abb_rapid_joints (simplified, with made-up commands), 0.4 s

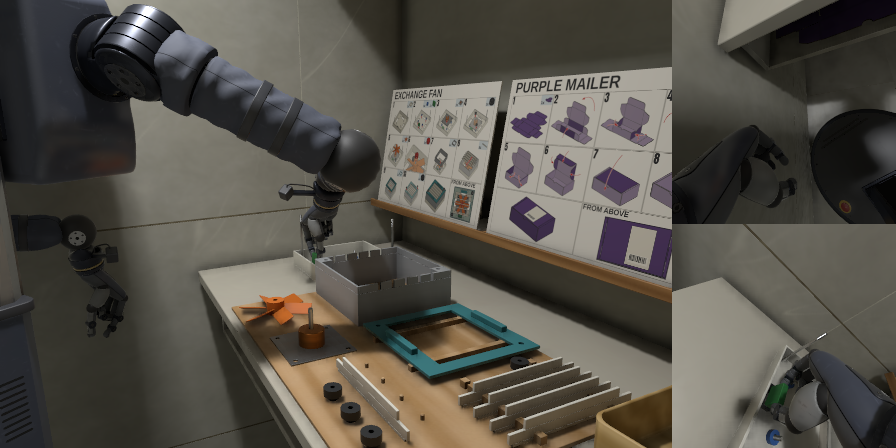R joints 45 47 -66 93 69 -47 -20, 530 -177 852, 2 -6 -100, 54 84 -4, 13, tips 15 28 124, 15 68 125, 6 44 64, -10 43 57, -22 42 51. L joints -40 13 -28 125 -18 -74 33, 155 130 737, -40 4 -91, -92 -3 40, 10, tips 15 -29 125, 15 -64 125, 6 -44 74, -10 -40 66, -22 -39 60. Torso joints 770. Base. Camera -427 -875 1189, 81 54 -22, 55 -83 -3
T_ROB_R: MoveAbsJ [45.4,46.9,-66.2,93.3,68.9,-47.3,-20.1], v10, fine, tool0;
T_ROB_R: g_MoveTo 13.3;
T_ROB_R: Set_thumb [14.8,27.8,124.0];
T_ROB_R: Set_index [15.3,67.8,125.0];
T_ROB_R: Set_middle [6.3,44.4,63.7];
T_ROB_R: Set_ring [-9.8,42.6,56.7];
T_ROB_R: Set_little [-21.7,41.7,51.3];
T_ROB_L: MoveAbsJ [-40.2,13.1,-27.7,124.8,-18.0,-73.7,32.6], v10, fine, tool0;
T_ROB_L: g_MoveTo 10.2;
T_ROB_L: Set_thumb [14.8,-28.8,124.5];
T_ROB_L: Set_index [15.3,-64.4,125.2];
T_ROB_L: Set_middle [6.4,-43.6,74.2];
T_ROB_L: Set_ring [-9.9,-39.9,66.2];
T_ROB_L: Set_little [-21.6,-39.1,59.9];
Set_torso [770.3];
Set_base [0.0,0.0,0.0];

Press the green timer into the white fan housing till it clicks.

T_ROB_R: MoveAbsJ [45.7,46.2,-66.1,91.5,70.9,-47.8,-21.6], v20, fine, tool0;
T_ROB_R: g_MoveTo 0.1;
T_ROB_R: Set_thumb [20.2,66.6,105.8];
T_ROB_R: Set_index [22.1,29.4,106.7];
T_ROB_R: Set_middle [6.3,44.6,62.5];
T_ROB_R: Set_ring [-9.8,43.6,55.5];
T_ROB_R: Set_little [-21.1,40.9,52.0];
T_ROB_L: g_MoveTo 10.1;
T_ROB_L: Set_thumb [14.7,-28.9,124.5];
T_ROB_L: Set_index [14.5,-64.9,125.7];
T_ROB_L: Set_middle [6.3,-43.5,73.5];
T_ROB_L: Set_ring [-9.9,-39.9,66.3];
T_ROB_L: Set_little [-21.4,-39.1,60.0];
